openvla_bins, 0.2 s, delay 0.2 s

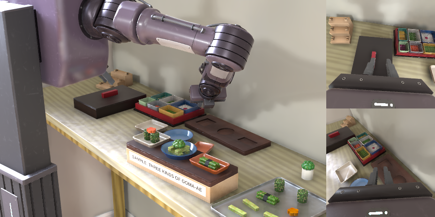R 135 -19 1743, -5 30 95, 100 -5 7, 17. L -209 -109 1998, 50 57 65, 63 27 -73, 33. Base. Camera 733, -3 -93 -36

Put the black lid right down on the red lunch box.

128 128 128 128 128 128 39 126 132 135 128 128 128 76 128 128 128
